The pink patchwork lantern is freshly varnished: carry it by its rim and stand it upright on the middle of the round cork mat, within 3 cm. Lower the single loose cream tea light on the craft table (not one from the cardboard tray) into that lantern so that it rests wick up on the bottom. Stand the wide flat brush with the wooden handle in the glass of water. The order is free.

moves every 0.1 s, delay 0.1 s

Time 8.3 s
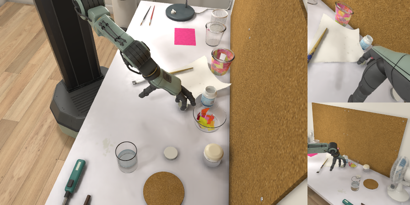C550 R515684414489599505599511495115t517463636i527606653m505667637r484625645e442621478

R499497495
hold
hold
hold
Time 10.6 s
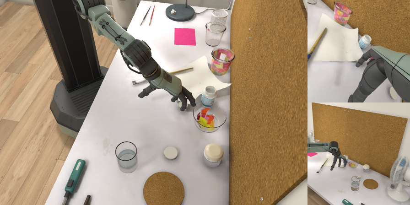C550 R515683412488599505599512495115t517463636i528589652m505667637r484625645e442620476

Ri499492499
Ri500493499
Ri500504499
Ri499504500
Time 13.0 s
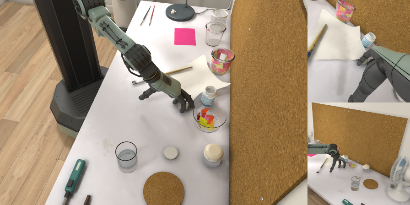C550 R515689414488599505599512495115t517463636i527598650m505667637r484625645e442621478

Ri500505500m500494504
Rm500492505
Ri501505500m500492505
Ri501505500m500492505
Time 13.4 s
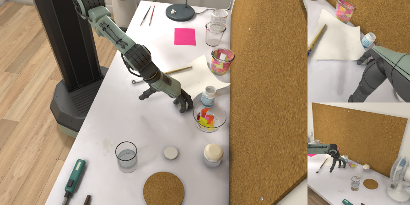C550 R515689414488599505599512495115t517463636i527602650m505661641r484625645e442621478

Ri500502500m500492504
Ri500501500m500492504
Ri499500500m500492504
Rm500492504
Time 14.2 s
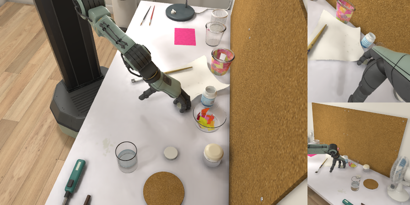C550 R515688414488599505599512495115t517463636i527600650m503652645r484625645e442621478

R500498501i500508500
R502488502500499500500
R504476503i500507500
R504467504500499501500i500507500r500499500
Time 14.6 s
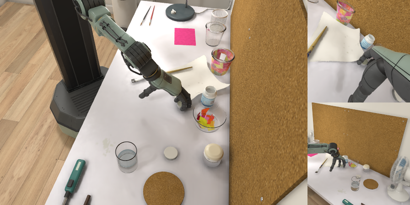C550 R515685415489599505599512496115t517463636i527602650m503652645r484625645e442621478

R505463505500498501500r501499500
R509462508499497500500
R513465512499496501500i498507499
R518470517500495501500i497506499
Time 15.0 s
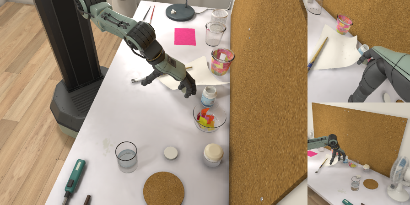C550 R518669418488599503599512499115t517463636i528603650m503652645r484624645e443621479

R523475521500493501500r500501500
R530482528499491501500
R536489534498489502500
R539494537498488502500i499507499
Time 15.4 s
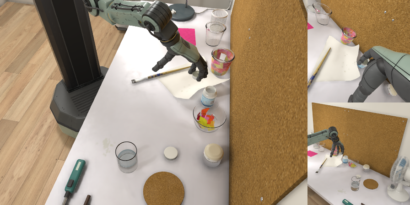C550 R530659429486599499598514511115t517463636i526602650m503652645r483626645e450619481

R539496538498488501500r501499500
R539498538498488501500i499508499m501493503
R539498538498488501500r502498500
R537498536498489501500r502498500
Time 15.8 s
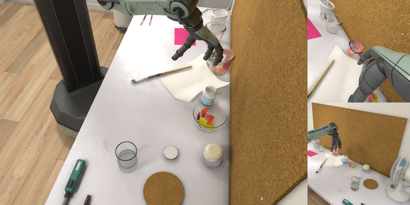C550 R547657446484598493594518529115t517463636i526602649m503652645r483625645e461614486

R534498533498490501500
R526499526499492500500i499507500m501494503
R517499517499494500500r502499501
R508499507
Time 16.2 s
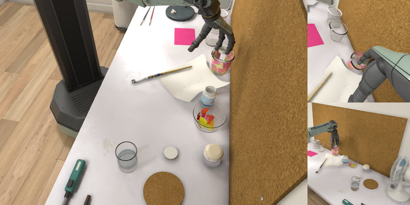C550 R560657459483598488589520541115t517463636i527603650m502652645r484624645e472608491

hold
Rm501493503r502500500
hold
R500500500
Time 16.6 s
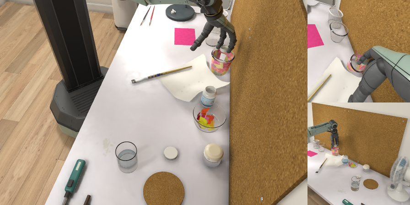C550 R562657460483598487588521543115t517463636i527603650m502652645r484625646e473607492

R500507500r502500499
R500516500r501500499
R500522500r501501499
R500524500
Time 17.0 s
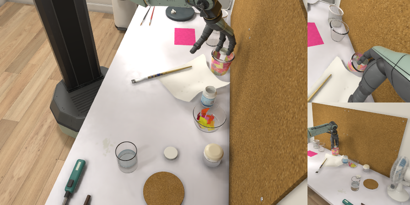C550 R562661460483598487588521542115t517463636i527603650m502652645r484625645e473607492

R500525501
R500525501r501501500
R500522500r501500501
R500518500r501499501
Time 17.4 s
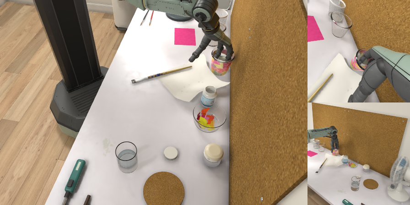C550 R562673460483598487588521543115t517463636i527603650m502652645r484625645e473608492

R500514500r501498501
R499512500r501498501
R499507500i499507499
Rr501499500
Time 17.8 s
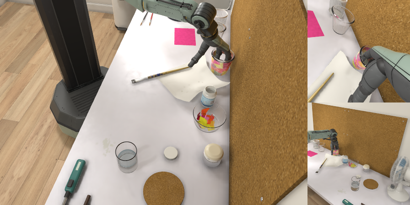C550 R562679460483598487588521543115t517463636i527603650m502652645r484624646e473608492

Ri499506499r501500499
Rr501503498
Ri498504500m500501500r502503498
Rm500504498r502503498
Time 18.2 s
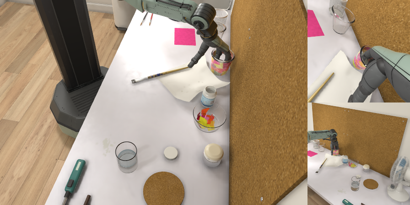C550 R562679460484598487588520543115t517463636i527603649m502652645r484625645e473608492

Ri499504500m500506497r502502499
Rm499508495r502500501
Rm499507495r501497502
Ri499503499r499497502
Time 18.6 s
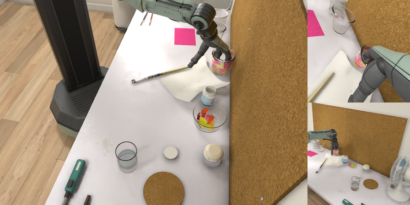C550 R561679460483598487588521543115t517463636i526606650m502657643r485627644e473608492

Rm498506496r498496502
Rm498503498r499499500
Ri499503500m498501500
Rm498499502r500501499
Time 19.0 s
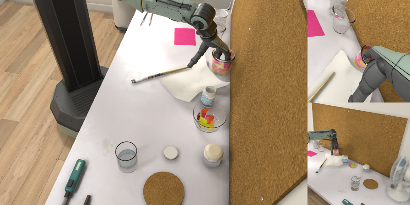C550 R561679460483598487588521543115t517463636i525607649m502658642r484624646e472608492

Ri499503500m499497503
hold
Ri499504499m500498501
Ri501500500m501499499
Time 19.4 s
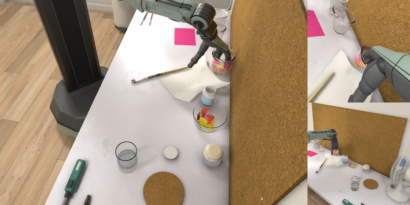C550 R561679460484598487588520543115t517463636i525606649m501657643r484624645e472608492

Ri503493500m501502498
Rm502503497
Ri502494500m501504497
R500500500i501494500m500506496
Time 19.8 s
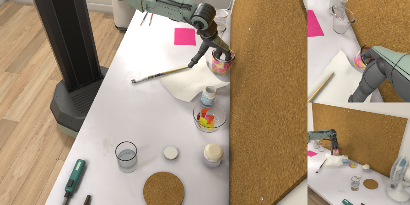C550 R562679460484598487588520543115t517463636i527603649m503656643r484624645e473608492

Rm498504497
Ri501494500m495503499
Rm494501500
Rm494500500
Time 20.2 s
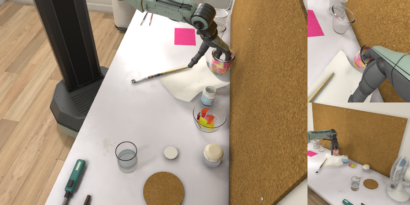C550 R562679460484598487588520543115t517463636i528603649m503655643r484625645e473608492

Rm495502499
Rm497504497
Rm499506496
Rm502508495
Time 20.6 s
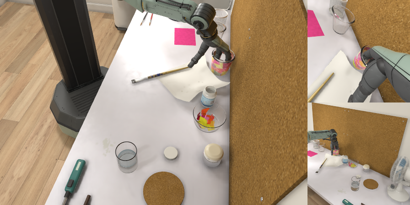C550 R562679460484598487588520543115t517463636i528602649m500653645r484625645e472608492

Rt501513507i500507502m504489503r500497500
Rt502525512i499522500m505465505r500500501
Rt502522510i499525498m504463506r500502500
R500493500i499513498m502483502
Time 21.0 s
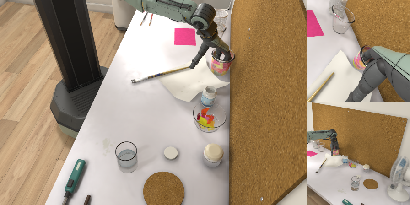C550 R562679460484598487588520542115t518479645i527617651m505631649r484624646e473608492

R500486500i500504499m500501501
R500480500m499506500r500501500
R500476500
R500469500
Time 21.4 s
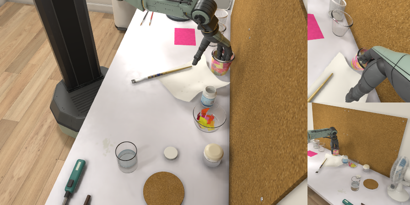C550 R562672460484598487588520543115t519487647i527626649m505625650r484626645e472608493

R500463500
R500466500
R500475500
R500487500
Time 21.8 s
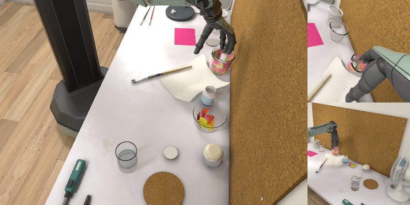C550 R562658460484598487588520543115t519487647i527626649m505625650r484626646e473608492

hold
R500499500
hold
hold
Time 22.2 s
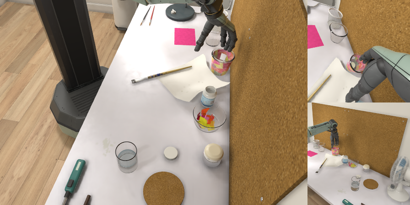C550 R562655460484598487588520543115t519487647i527626649m505625650r484626646e473607492

hold
hold
hold
hold
R500500500
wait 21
Ri499499500m500492500r500498500
Ri496499500m500462493r500476500
Ri494500500m502435468r501439483
Ri494500499m503440447r502430454
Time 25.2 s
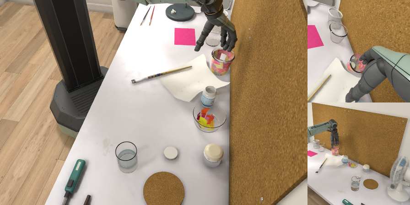C550 R562655460484598487588520543112t519487647i526625649m505612649r484620646e473607492

Rm505467454r502450439
Rm502491472r502481457
Rm500498489
Rr501499492
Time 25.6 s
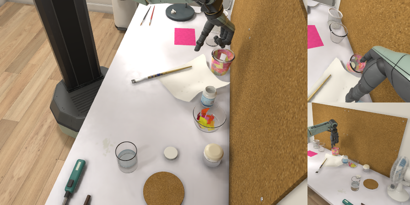C550 R562655460484598487588520543080t519487647i520620650m508553595r486548588e473607492

R500500500500499499500r500501494
R501500501499496496500m500500499
R502501503497492494500
R503502504496490492500
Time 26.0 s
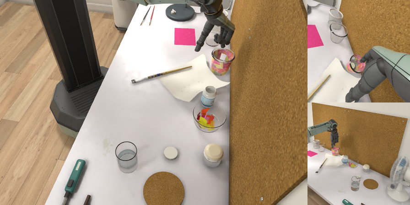C550 R562655460487598486587518545080t520487647i520620650m508552590r486549580e472608492

R504501504495488490500
R504501503495487489500
R504502503495487490500
R504502504495488490500
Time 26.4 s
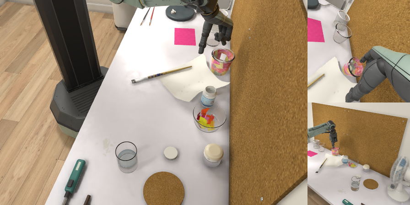C550 R565656461504598478580510559080t520487647i520620650m508552590r486549580e468613494

R504502504495488490500
R503502504496487490500
R504502503496487489500
R504503503495487489500
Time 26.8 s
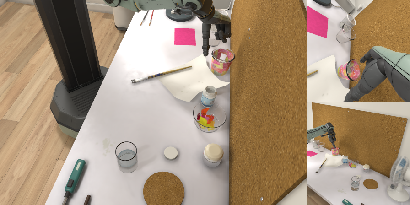C550 R567657463524594474568503573080t520487647i520620650m508552590r486549580e464617496

R504503503495487490500
R504502503495488490500
R504502503495488490500
R504502502495487490500
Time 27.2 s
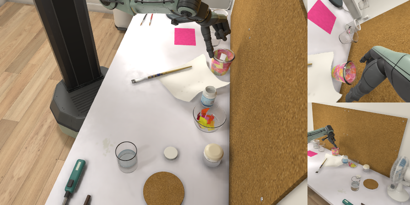C550 R570657464544586474552499585080t520487647i520620650m508552590r486549580e461620496

R505502502496487490500
R504503502496488490500
R504503502495488490500
R503502502496491492500
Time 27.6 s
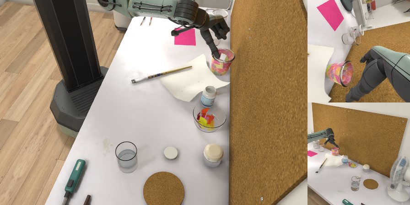C550 R573658465561576478535499594080t520487647i520620650m508552590r486549580e460620495

R502500501498494495500
hold
R501500500
R500501500500500500500
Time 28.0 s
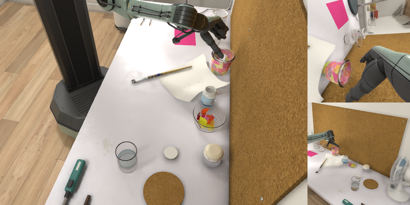C550 R574658466570569482525500597080t520487647i520620650m508552590r486549580e460620494

hold
hold
hold
R504509500
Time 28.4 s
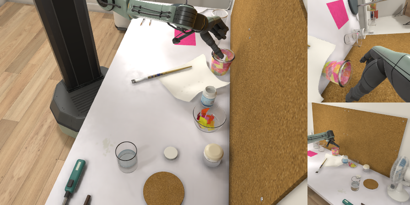C550 R574658466570569482525500597080t520487647i520620650m508552590r486549580e460620494

R508518499
R508521498
R507521498
R505518499
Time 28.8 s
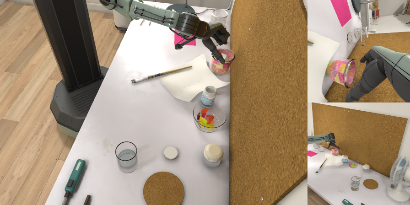C550 R577666466570570482525500597080t520487647i520620650m508552590r486549580e462618493

R502513499
R501506499
hold
Ri500506498
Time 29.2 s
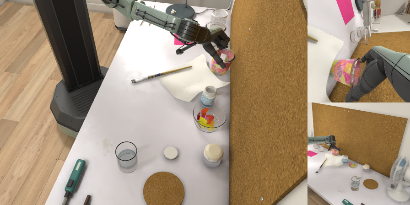C550 R579671465570569482525500597080t520487647i520620650m508552590r486549580e464616492

Ri500507498
R500501500i500507498
Rt500506501i500499500
Rt500510501i500492502
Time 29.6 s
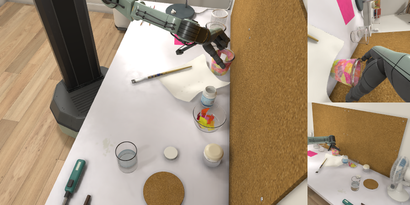C550 R578671465570570482525500597083t520487647i520627648m508552590r486549580e464616492

Rt500512501i500489502
Rt500511501i500501500
Rt500505501i500502499
Rt500513502i500493501m500500497r500500497
